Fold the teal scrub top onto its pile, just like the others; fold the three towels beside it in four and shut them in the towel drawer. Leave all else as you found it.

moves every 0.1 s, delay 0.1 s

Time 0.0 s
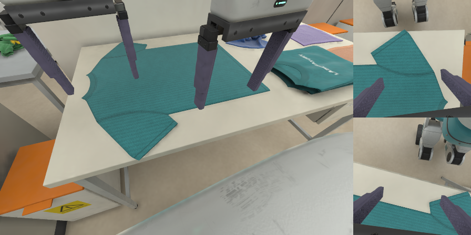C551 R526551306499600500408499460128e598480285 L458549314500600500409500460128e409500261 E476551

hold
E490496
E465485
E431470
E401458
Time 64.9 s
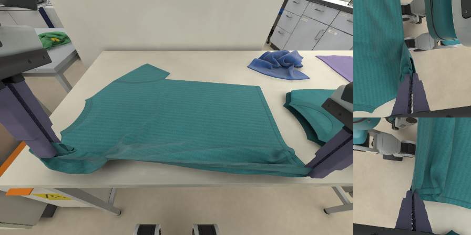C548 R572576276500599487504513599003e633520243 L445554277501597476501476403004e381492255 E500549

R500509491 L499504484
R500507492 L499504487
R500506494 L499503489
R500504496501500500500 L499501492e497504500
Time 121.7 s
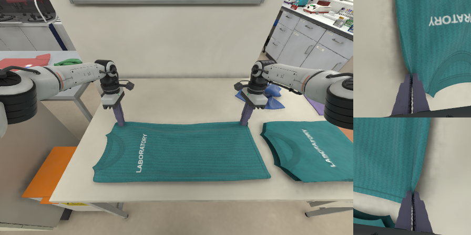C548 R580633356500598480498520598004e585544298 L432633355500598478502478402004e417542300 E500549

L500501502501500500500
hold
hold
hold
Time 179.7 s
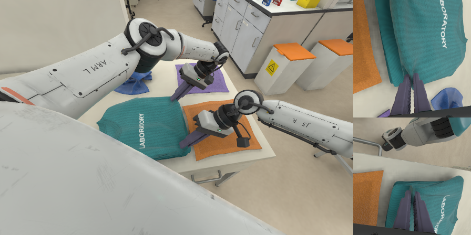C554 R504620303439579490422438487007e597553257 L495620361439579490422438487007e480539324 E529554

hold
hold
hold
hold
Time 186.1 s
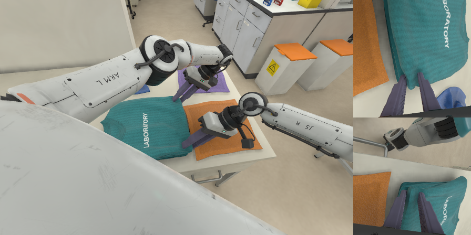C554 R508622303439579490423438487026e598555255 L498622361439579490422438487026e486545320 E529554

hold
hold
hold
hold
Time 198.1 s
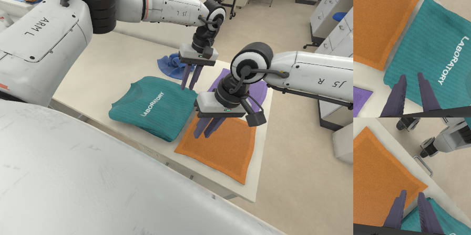C554 R519604305479598496404478483026e593527262 L509604363479598496404479484026e459521331 E529554

hold
hold
L499500500
hold
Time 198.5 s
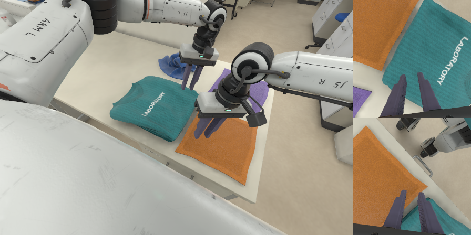C554 R519604305479598496404478484026e593527262 L510604363479598496404478484026e459521331 E529554

hold
hold
E496499
E477497
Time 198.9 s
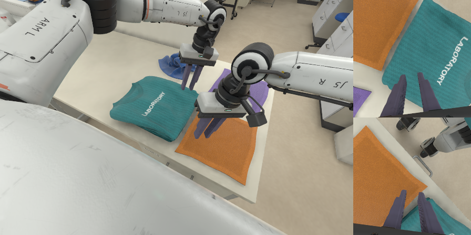C554 R519604305479598496404478483026e593527262 L509604363479598496404478484026e459521331 E529554

E448494
E424491
E418490
E435492
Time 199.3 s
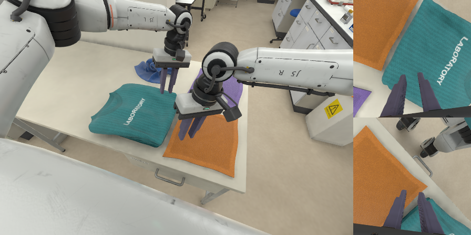C552 R499604308480598491412478459026e581527286 L474604361480598491411478459026e434521317 E513553

hold
hold
hold
hold
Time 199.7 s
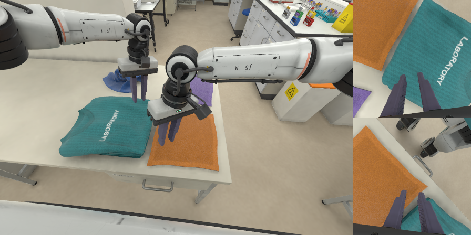C551 R489605307482598488418478448026e574528296 L458604356482598488418478448026e424522308 E506552

hold
hold
hold
R501500501500501500507 L501500500500500500507
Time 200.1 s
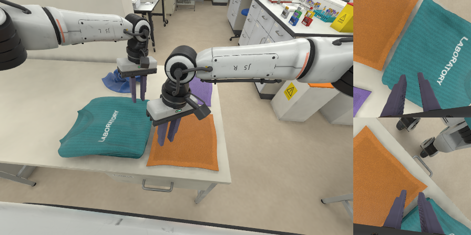C551 R489605307482598488418478447026e573528296 L457604356482598488418478448026e423522307 E506552

R503500501500502500500 L501500500500499500500
R506500502500504499500 L502500501500497499500
R509500503500505499500 L504499502501497499500
R512500505499507499500 L505499502501496498500
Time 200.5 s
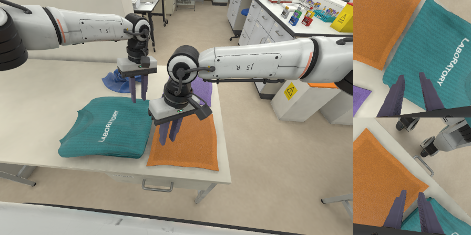C551 R491605307482598489415479451031e574527296 L458604357483598488419479445033e424522308 E506552

R514500506499509499500 L506499502501495498500
R516500507499511498500 L506499502501494498500
R518500507499512498500 L508499503502493498500
R520501508499513498500 L508499503502492497500
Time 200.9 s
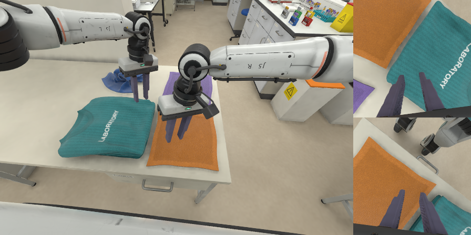C551 R497605310483598490409480464033e579527294 L461604357487598489423482439033e424522308 E506552

R521501509499514497500 L508500503501492497500
R522501511499515497500 L508500504501492497500
R522502512499516497500 L510500504502491497500
R523502512499516497500 L510500503502490497500
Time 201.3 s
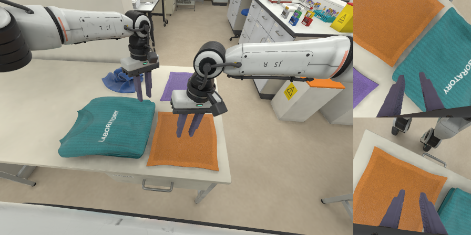C551 R508605315485599493402484488033e587526292 L465604359493599490432488428033e425523308 E506552

R524502512499517497500 L510501503502491497500
R524503513499518498500 L510501504502491497500
R523503514498518498500e509495495 L510502504501490497500
R522503515498519497500e507496496 L509502503501490497500
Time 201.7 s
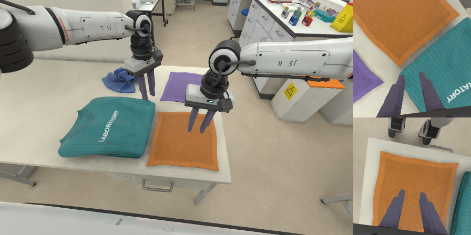C551 R518606321486599494402487515033e592524289 L469604361499600492443492418033e425523308 E506552

R522504515498519497500e507498496 L509503503502490497500
R521505515498519498500e506501497 L509504503502491497500
R520505516499519498500 L509505503501491498500
R518506516499518498500 L508505503501491498500
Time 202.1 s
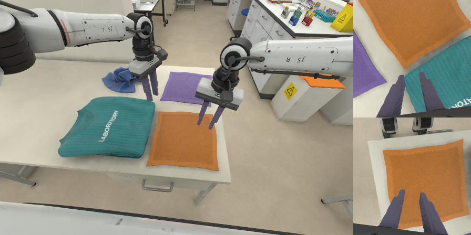C551 R526608327488599495409491540033e594524288 L473605362503600494454496412033e425524308 E506552

R516507516498518498500 L508506503500492498500
R514507516498518498500 L507507502500492498500
R513508516498518498500 L507508502501492498500
R512508517499518498500 L505508502501493499500
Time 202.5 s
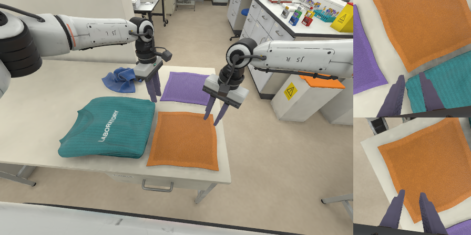C551 R533611334490599495423495564033e595526288 L476608363507600495465497406033e426526309 E506552

R510508517499518498500 L505509501500494499500
R508508517499518499500 L505510501500494499500
R507509516498517499500 L504511501500494499500
R506509516498517499500 L503510501500495499500
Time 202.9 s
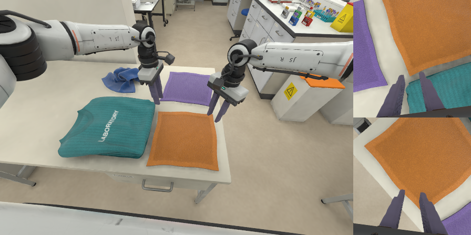C551 R537614341490599495443498582033e593528289 L479612363509600496475498403033e427528309 E506552

R504509516499516499500 L503510501499495499500
R503509515499516499500 L503510501499495500500
R503509515499515500500 L503511500499496500500
R502509515499514500500 L503510500500496500500
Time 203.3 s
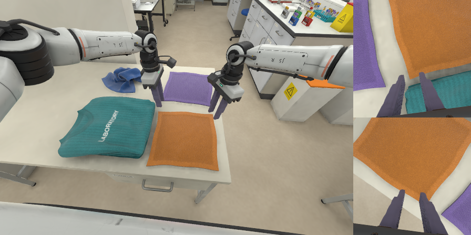C551 R539618348491599495466501594033e588531291 L480617364510599495482497402033e429531309 E506552

R501509514499514499500 L502510500500496500500
R500508513499513499500 L501510500499497500500
R500508512499512500500 L501509500499497500500
R500507511500511500500 L502508500
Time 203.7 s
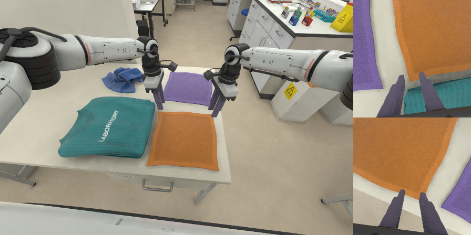C551 R540622354490599495485504599033e583535294 L481621364510599495487496401033e430533310 E506552

R499506510500510500500 L501508499499498500500
R499506509499509500500 L500507499499498500500
R498505508499508500500 L500506500500498500500
R499504506500507500500 L501505501500499500500
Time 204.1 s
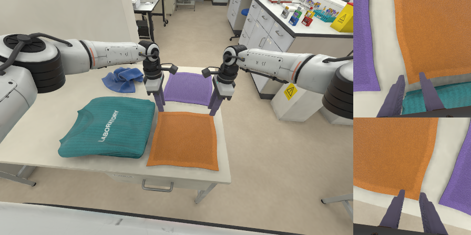C551 R540625358489599495500505600033e578538295 L481625363510599494491495401033e431536310 E506552

R499503505500505500500 L500504500
R500503504500503500500 L500503499500499500500
R499502502500502500500
hold
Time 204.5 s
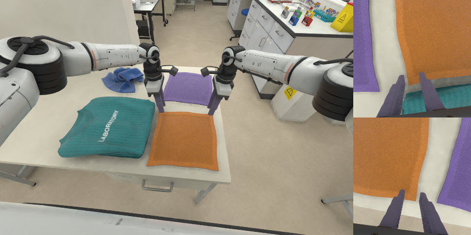C551 R539626360489599495507506600033e575540296 L481626363510599494492495400033e432537310 E506552

hold
hold
R500501500 L500501501
R500502500 L500503501
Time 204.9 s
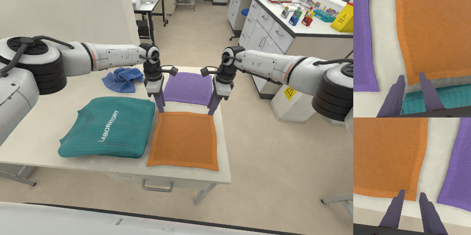C551 R539626360489599495508505600033e574540296 L481626364510599494492495400033e432537310 E506552

R500505500 L500505500
R500507500 L499506500
R500508500 L498508501
R501509500 L498509501
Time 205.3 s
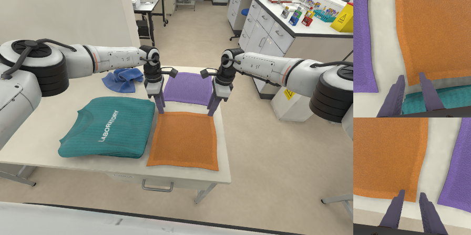C551 R539629360489599495508505600033e574541296 L481629364510599494492495400033e432538310 E506552

R500510500 L498510501
R500510500 L498510501
R500509500 L499509501
R500508500 L499508501
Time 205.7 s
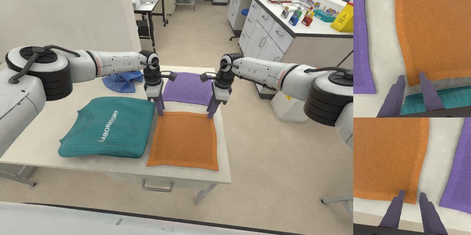C551 R539633360489599495508506600033e573545296 L480633364510599494492495400033e433541310 E506552

R500507500 L499507501
R500505500 L499505501
R501503500 L500503501
hold
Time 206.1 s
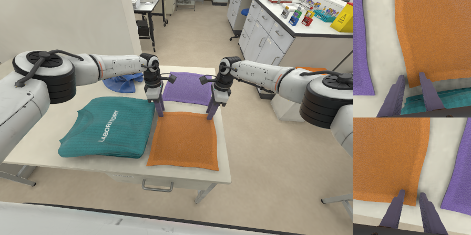C551 R539635360489599495508505600033e572546296 L480635365510599494492495400033e434543310 E506552

hold
R500501499500500500489 L499501499500500500489
R500501498 L499501498
R500502497 L500501497
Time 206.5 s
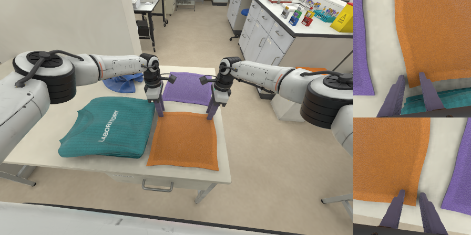C551 R539635360489599495508505600033e572546296 L479635364510599494492495400033e434543310 E506552

R500501497 L500501497
R500501498500500499497
R500502499500500499490
R500502500500500500500
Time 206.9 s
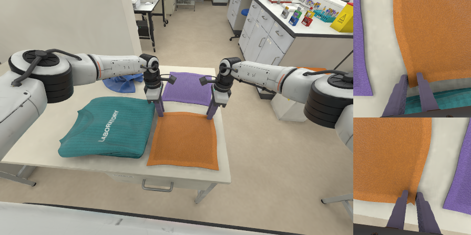C551 R539635359489599495508506600013e574545296 L479635363510599494492495400022e433542310 E506552

R501502501500500500509
hold
hold
hold
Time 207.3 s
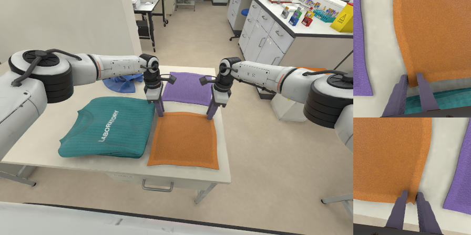C551 R539635359489599495508506600022e573545296 L480635363510599494492495400022e433542310 E506552

hold
R500502499500500500490 L500501499500500500490
R500502498 L499501498
R500502497 L499501497
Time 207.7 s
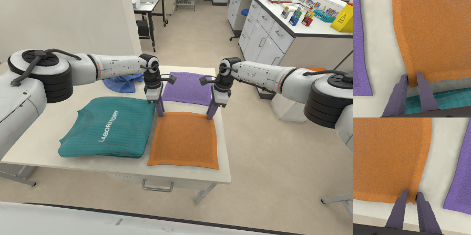C551 R539635359489599495508506600021e574545296 L480635363510599494492495400022e432542310 E506552

R500502497 L500502497
hold
hold
hold
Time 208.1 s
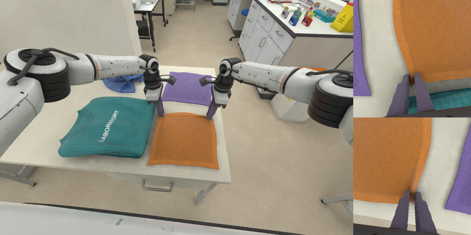C551 R539635358489599495508505600012e575545295 L479635362510599494492495400013e431542310 E506552

hold
hold
R501502499500500500494 L499502499499500500494e502497500
R500502498500500500494 L499502498499500500494e500495499
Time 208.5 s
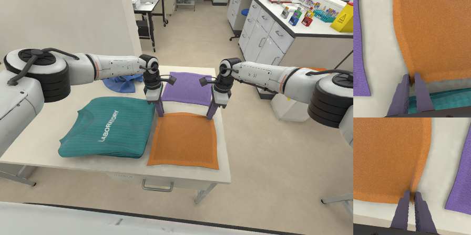C551 R539635358489599495508505600012e575545295 L479635362510599494492495400013e431542310 E506552

R500502497500500500494 L499502497500500500494e497498500
R501502497 L499502497
hold
hold
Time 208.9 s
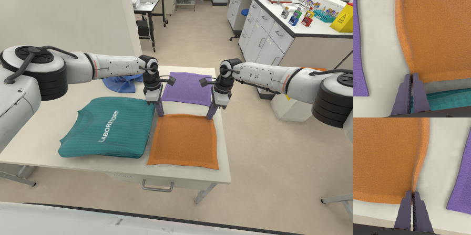C551 R539635357489599496508505600005e577544295 L479636361511599494492495400005e431540310 E506552

hold
hold
hold
R501501499500500499500 L499501499
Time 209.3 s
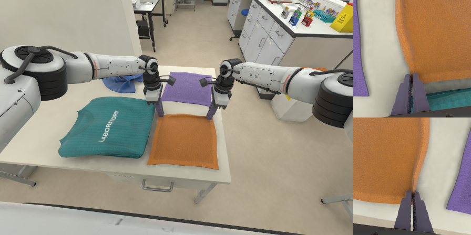C551 R539635357489599496508505600005e577544295 L479636361511599494492495400005e430540310 E506552

R501499498501500499500 L499499499501501501500
R501497499503500499500 L499496499503501501500
R501493499505500500500e513485498 L499493499505500500500
R500490498506500500500e515482497 L499490498506500499500
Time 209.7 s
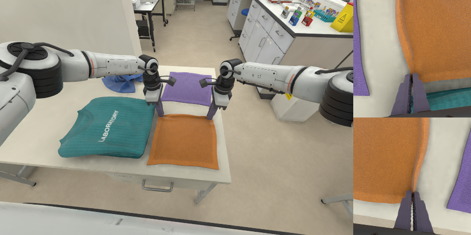C551 R539635356490599499508502600005e579543294 L479634361510599497492498400005e429539309 E506552

R500488497506500499500e516483495 L499488497507500499500
R500488496507500499500e518485494 L499488495507500500500
R500487495508500499500 L499487495507500500500
R500487493508500499500 L499487494508500500500
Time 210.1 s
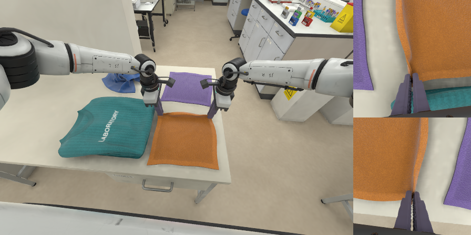C551 R539629354491599511508490599005e588534292 L479629359511599509492510401005e420530308 E506552

R500487493508500500500 L499487493508500499500
R500488492508500500500 L499488492508500499500
R500488491508500499500 L499489491507500500500
R500489490507500499500 L499490490507500500500e488489494
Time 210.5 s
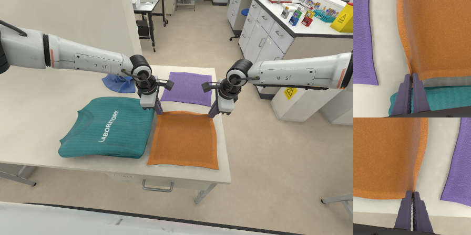C551 R538624351491597522508479597005e593528289 L479624356512597520492521403005e416524306 E506552

R499491489507500499500 L499490489507500499500e485496494
R499492488507500499500 L499491488507500499500e486497494
R499492487507500500500 L499492488507500500500
R499492486506500500500 L499493487507500500500
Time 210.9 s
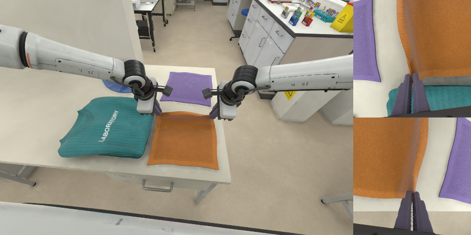C551 R538619346492594533508468594005e598522286 L479619351514594531492532406005e410520303 E506552

R499494486506500499500 L499494486506500500500
R499494486506500499500 L498495485505500500500e490503496
R499495485505500499500 L498495485505500500500e487509496
R499496485504500499500 L498496485505500500500
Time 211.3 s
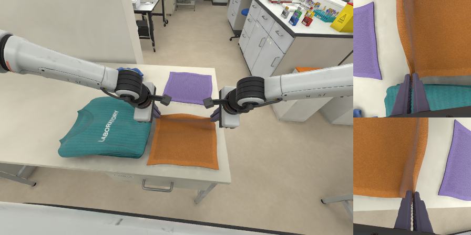C551 R538617340493591542507459591005e602520283 L478617345514591539492540409005e406519301 E506552

R499497485504500500500 L498497485505500500500
R499498484504500500500e505500496 L499498484504500500500
R499499484504500499500e502499498 L499499483504500500500
R499499484504500499500 L498500483504499500500
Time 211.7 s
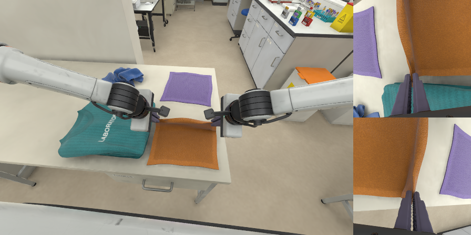C551 R537615333493588547507453588005e604520281 L477615338514588546493547412005e402521300 E506552

R499500483503500500500 L498501483503500500500
R499502482503500500500 L499502483502500500500
R499504483 L498503483502500500500
R499506482502500499500 L498505482502500500500
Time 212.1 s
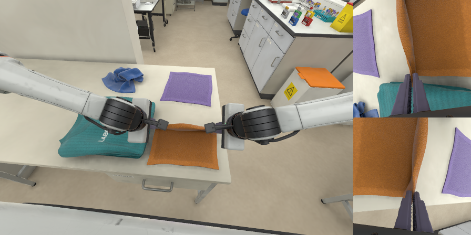C551 R536616325493585552507448585005e606521280 L477616330515585550493551414005e400523299 E506552

R499507481 L498507481e502506502
R499508481501500500500 L499509481501500500500e503508503
R499510481 L499510481e502511503
R499511481 L498511481e504512503
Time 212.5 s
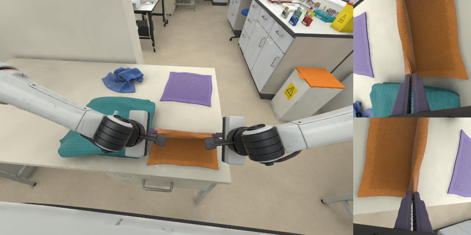C551 R536619317493584554507447584005e606525280 L476619322515584552493553416005e401527300 E506552

R498512482 L498512482e506513503
R499512483 L498512483e506512503
R499512484 L498511484
R499510486 L499510486
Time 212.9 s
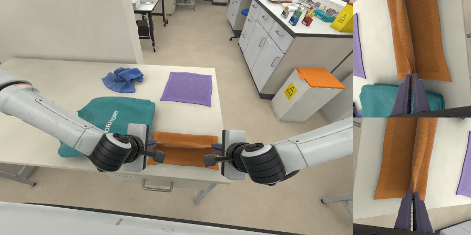C551 R535624310493584554507447584005e605530281 L475624314515584552493553416005e402532301 E506552

R499509489 L499509489
R500506492e500512499 L499506492
R500504495e504512497 L499504495
R500502498e503509497 L500502498
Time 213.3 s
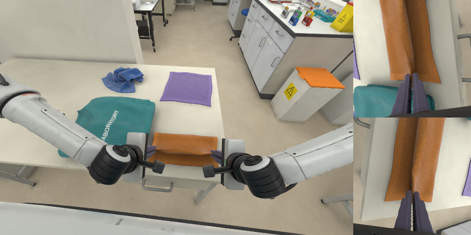C551 R535627305493584554507447584005e605535282 L475627310515584552493553416005e404536302 E506552

hold
hold
hold
R500501498 L499501499
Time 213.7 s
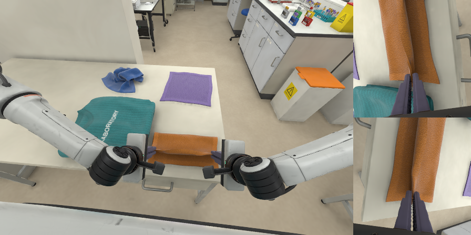C551 R535627305493584554507447584005e606538281 L475627310515584552493553416005e404537302 E506552

R500502497 L499502497
R500503495 L499504494
R500504493 L500505493
R500505491 L500505492
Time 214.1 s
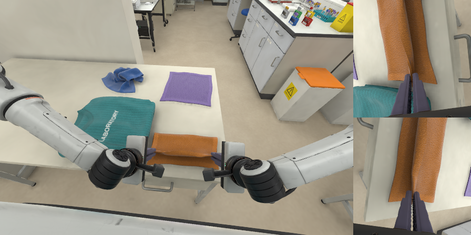C551 R535628303493584554507447584005e606539281 L475629308515584552493553416005e404538302 E506552

R499506491 L499505491
R499506491 L499505491
R500505492 L499505492
R500503494 L499504494
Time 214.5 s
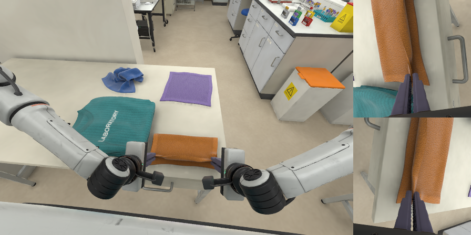C551 R534631299493584554507447584005e605542282 L475631304515584552493553416005e405541302 E506552

R500502496 L499503496
L499501498
L500500499
hold
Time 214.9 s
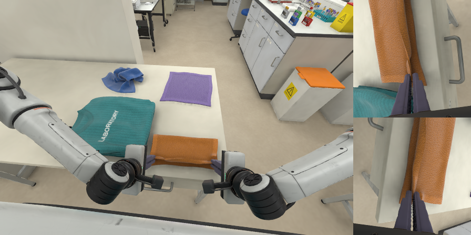C551 R534632298493584554507447584005e605544282 L474632303515584552493553416005e406543303 E506552

hold
R500500500
R500500500500500500515 L500500500500500500515
hold
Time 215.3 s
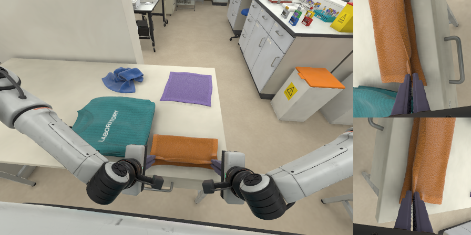C551 R534632298493584554507447584005e605544282 L475632303515584552493553416005e406543303 E506552

hold
hold
hold
hold
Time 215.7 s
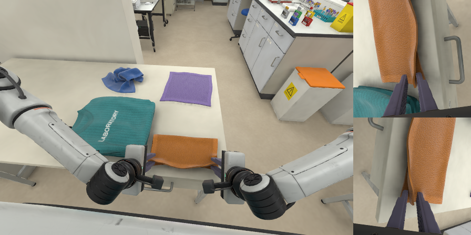C551 R534632298493584554507447584020e605544281 L475632303515584552493553416020e406543303 E506552

hold
hold
L500500500
R500500498499500500500 L500500498499500500500
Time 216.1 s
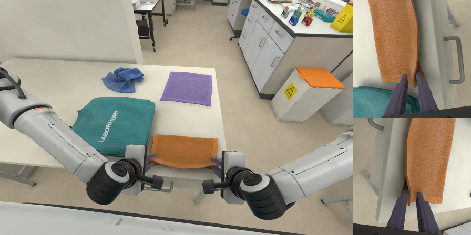C551 R534632298493584554507447584020e605544282 L475632303515584552493553416020e406543303 E506552

R500501496498500500500 L499500496498500500500
R499501493497500500500 L499501493497500500500
R499500490496500500500 L499501491496500500500e502497500
R499500489495500500500 L499501489495500501500
